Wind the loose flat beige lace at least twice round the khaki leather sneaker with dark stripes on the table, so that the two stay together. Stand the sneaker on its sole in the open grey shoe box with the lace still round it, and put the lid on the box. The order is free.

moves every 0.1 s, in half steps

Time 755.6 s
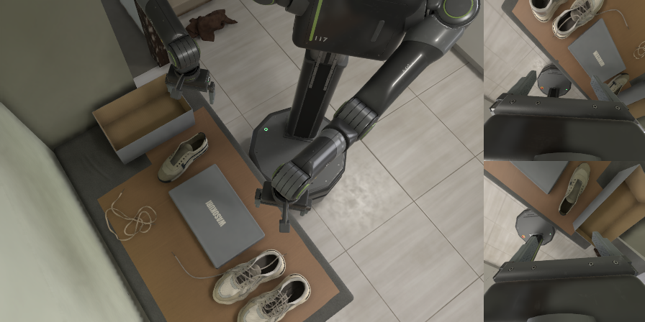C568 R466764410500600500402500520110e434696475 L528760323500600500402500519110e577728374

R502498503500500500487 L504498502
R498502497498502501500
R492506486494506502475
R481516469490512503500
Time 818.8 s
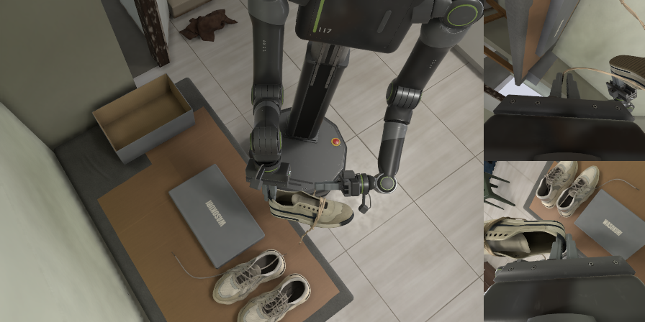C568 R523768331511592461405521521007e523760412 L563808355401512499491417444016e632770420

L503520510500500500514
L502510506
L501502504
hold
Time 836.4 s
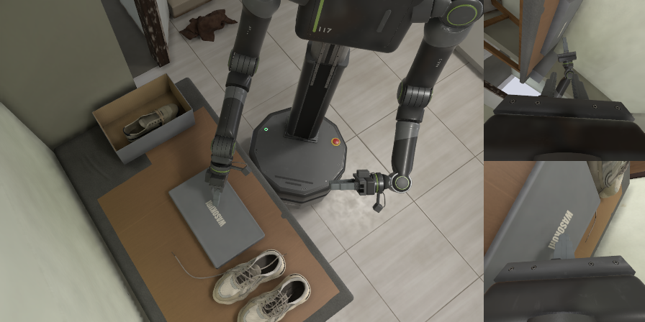C568 R482829345487575435486433427000e505769450 L576809356401512499491418444030e641770421

R502510503
R501522504
R501530502
R501530502
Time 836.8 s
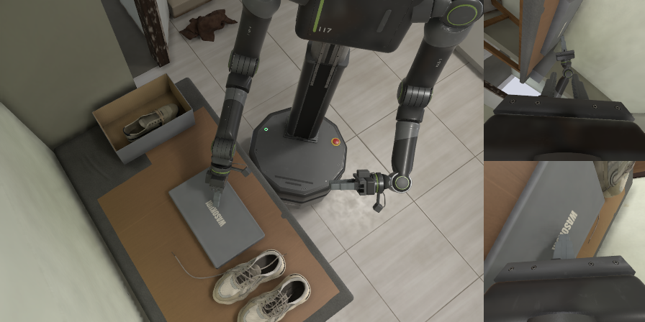C568 R482834345487575435485433427000e505769449 L576809356401512499491418444030e641770421

R501520502
R501508504
R502502516
R503502530
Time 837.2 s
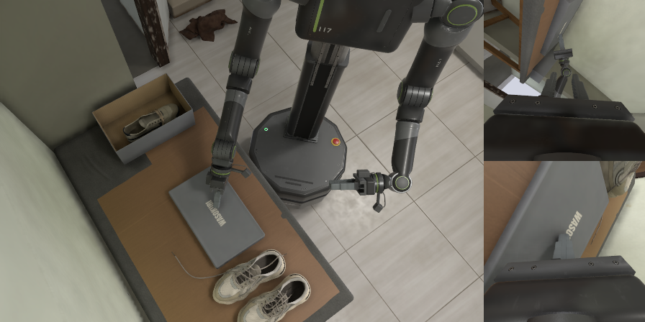C568 R482836346487574434486433427000e506769449 L576809356401512499491418444030e641770421

R506502551
R509502567
R509502571
R509502571
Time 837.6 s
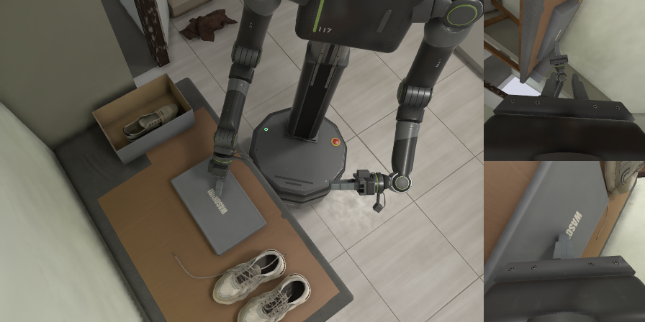C568 R483836358487574434486433427000e508770460 L576809356401512499491417444030e641770421

R511504570
R511504570
R509502571
R509502574
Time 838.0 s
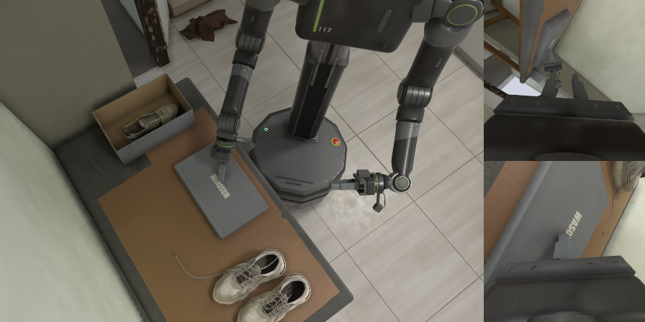C568 R486836372487574434486433427000e511768474 L576809356401512499491418444030e641770421

R509502571
R509502571
R509502571
R509502571
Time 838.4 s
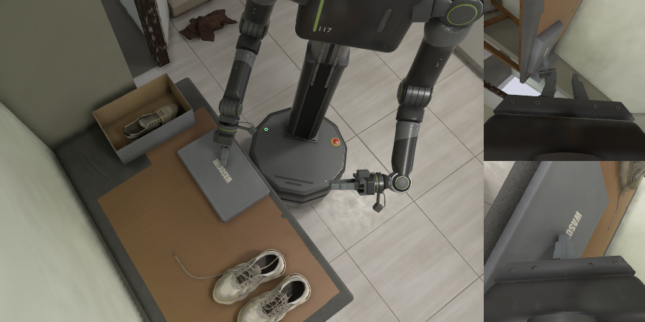C568 R487836387487574434486433427000e514765486 L576809356401512499491418444030e641770421

R509502571
R508502569
R507502558
R506502544
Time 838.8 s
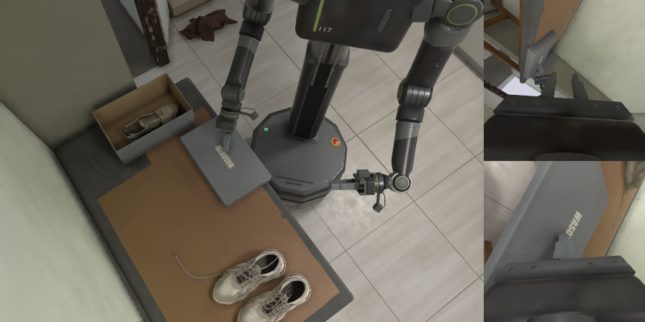C568 R489836400487574434486433427000e517761497 L576809356401512499491417444030e641770421

R504502525
hold
hold
R501486504
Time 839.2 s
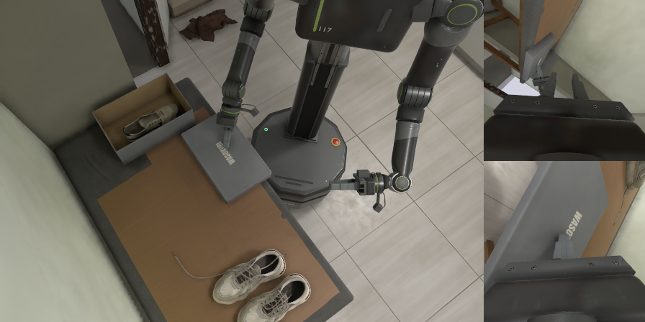C568 R489836403487574434485433427000e518760499 L576809356401512499491418444030e641770421

R501470507500500500510
R502466516492506503508
R505470529486512505511
R505480536485514507500
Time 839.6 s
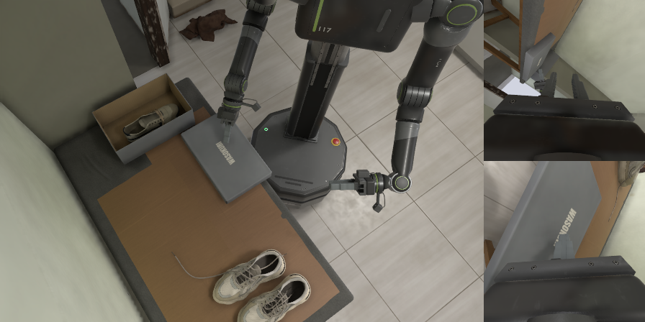C568 R490830406483571432484429431000e521756504 L576809356401512499491418444030e641770421

R504486535486512508516
R503492533488510507500
R502494532489510506512
R503494533488508507500
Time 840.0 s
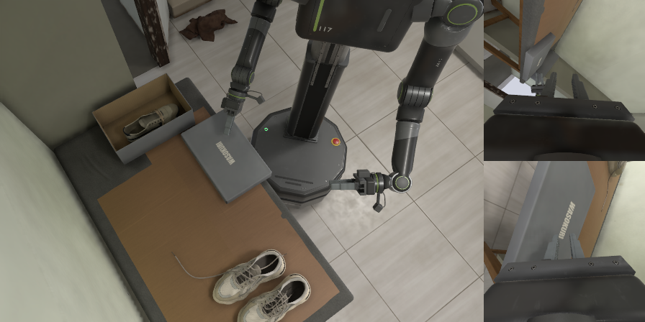C568 R490828413473563427482422440021e528753509 L576809356401512499491418444030e641770421

R501492534488506507504
R503494533491506507500
R506496528492504506505
R508498529491502505500
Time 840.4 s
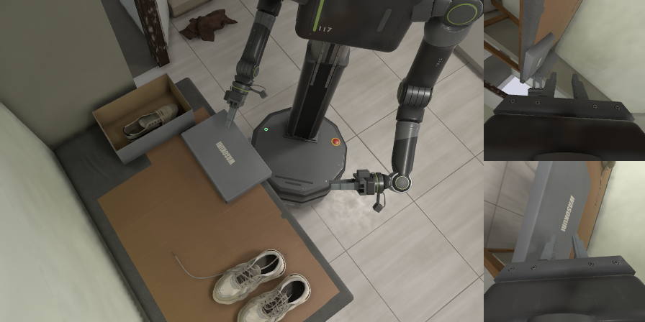C568 R491827420466556424484417446030e532749513 L576809356401512499491418444030e641770421

R507498532489500506505
R510500533489500506500
R510500533491502505506
R510500530491500505500
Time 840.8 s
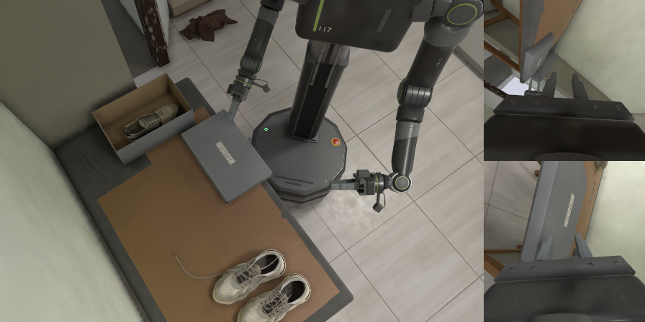C568 R493826427464548420487413453041e535747515 L576809356401512499491418444030e641770421

R513504530491500505509
R516508533488500504500
R520510535485498504509
R521512534485498504500
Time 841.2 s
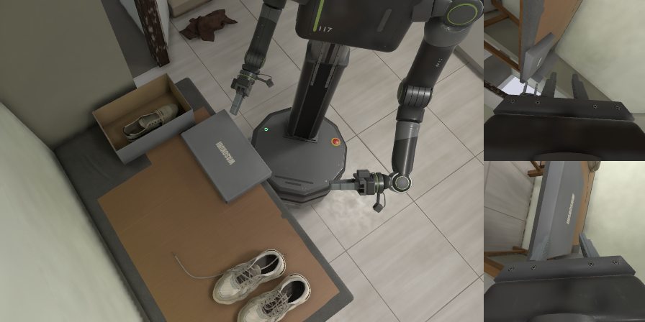C568 R497828434463540416490408461059e536746516 L576809356401512499491418444030e641770421

R522516531482500503506
R520520525481502502500
R518522517481506502500
R514522505481510502500
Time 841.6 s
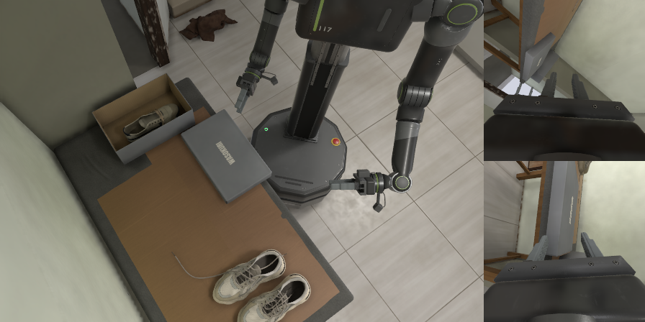C568 R501832439461527412491404474065e536750511 L576809356401512499491417444030e641770421

R509524493482516503500
R505526481482520503500
R506526468485524504500
R505522461490526503500
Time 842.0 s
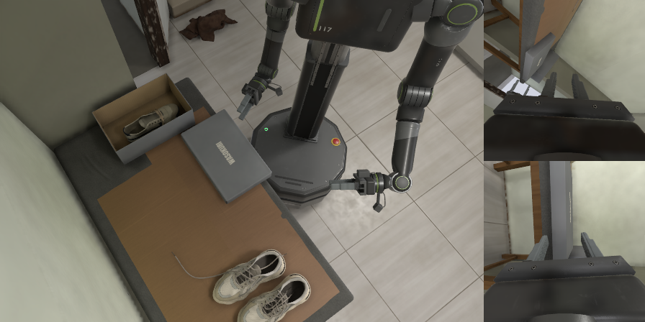C568 R503838435448515416491401488065e536759497 L576809356401512499491418444030e641770421

R507520459491526502500
R505514471494520502500
R503506488
hold
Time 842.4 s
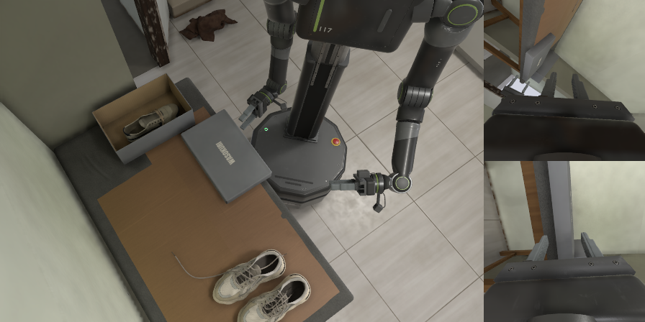C568 R504841428436510424491401494065e537764485 L576809356401512499491418444030e641770421

hold
R498498501500500500495
R494500495
R489502489
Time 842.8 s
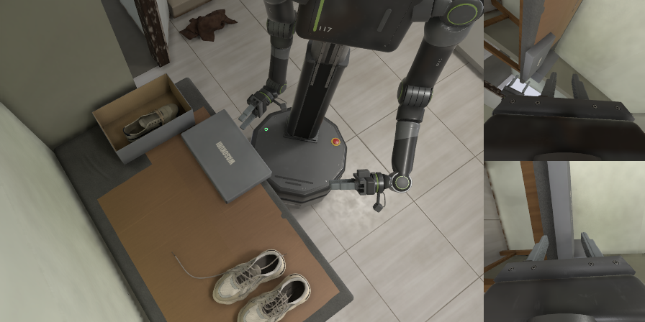C568 R503841428436510424491401494065e537764485 L576809356401512499491418444030e641770421

R485504484
R485504484
R489502489500500500495
R495500496
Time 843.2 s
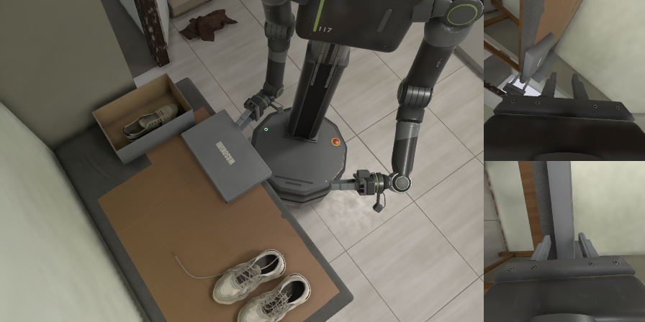C568 R500842425436510424491401494055e535765483 L576809356401512499491418444030e641770421

R498500501500500500495
hold
R500500500500500500495
hold
